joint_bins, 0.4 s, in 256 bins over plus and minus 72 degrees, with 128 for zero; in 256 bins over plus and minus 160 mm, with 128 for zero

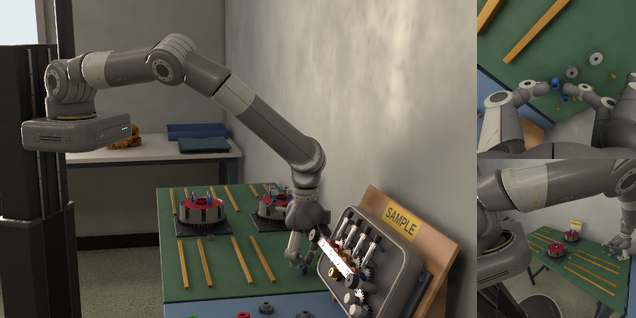R joints 19 75 28 64 -52 57 -77, 745 -52 24, 1 0 -100, 25 97 1, 21, tips 0 -23 158, 30 125 157, 0 21 160, -30 125 157. Torso joints 930. Base. Camera 1012 -1365 594, -31 93 -22, 95 32 -1

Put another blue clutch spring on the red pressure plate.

128 128 128 128 128 128 128 16 128 133 128 128 128 128 128 124 128 128 128 128 128 128 128 128
